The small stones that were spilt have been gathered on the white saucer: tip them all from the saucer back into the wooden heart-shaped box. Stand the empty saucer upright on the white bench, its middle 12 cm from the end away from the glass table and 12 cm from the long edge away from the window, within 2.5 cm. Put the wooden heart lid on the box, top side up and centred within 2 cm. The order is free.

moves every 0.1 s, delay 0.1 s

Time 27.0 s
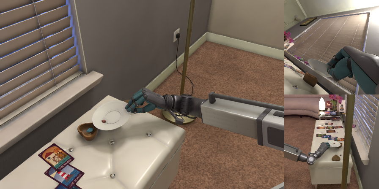C539 R487654420410539481461408496000t515539621i524550620m507550624r492528569l484529562e557651418

R489494501504499484500
R489489501505498484500
R488486502506497484500
R487483502507497484500
R486481501508497484500
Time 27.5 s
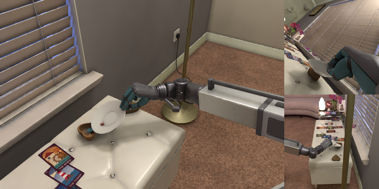C539 R481651421426565482436424486000t515539621i524550620m507550624r492528569l484529562e550632420

R486481500508497485500
R485482500508497486500
R484483498509497486500
R484485497510496486500
R484486496511495487500
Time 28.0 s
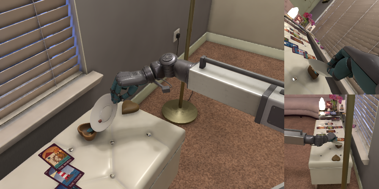C539 R473643421449585490419448472000t515539621i524550620m507550624r492528569l484529562e537611420

R484488496511495488500
R484489495511494488500
R485490495512494489500
R485491493512493490500
R486493492513493490500
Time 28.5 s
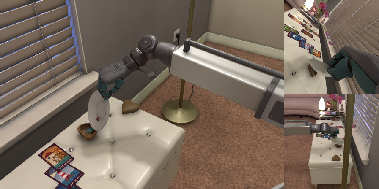C539 R465637419470595505414475455000t515539621i524550620m507550624r492528569l484529562e521596416

R486494491513493491500
R487495490513493492500
R488496489513492491500
R489497489514492492500
R490498489514492492500
